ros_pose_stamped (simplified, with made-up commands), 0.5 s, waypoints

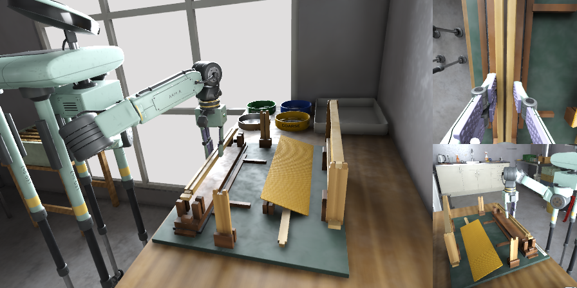R 613 -14 121, 0 0 -100, 100 -1 0, 24. Base. Camera 913 -787 514, -32 85 -41, 94 31 -10
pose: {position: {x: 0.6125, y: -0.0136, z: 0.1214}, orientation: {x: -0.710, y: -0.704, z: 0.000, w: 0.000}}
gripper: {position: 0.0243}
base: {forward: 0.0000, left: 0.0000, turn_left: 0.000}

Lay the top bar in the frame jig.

pose: {position: {x: 0.6142, y: -0.0129, z: 0.1044}, orientation: {x: -0.710, y: -0.704, z: 0.001, w: 0.001}}
gripper: {position: 0.0000}
base: {forward: 0.0000, left: -0.0001, turn_left: 0.000}
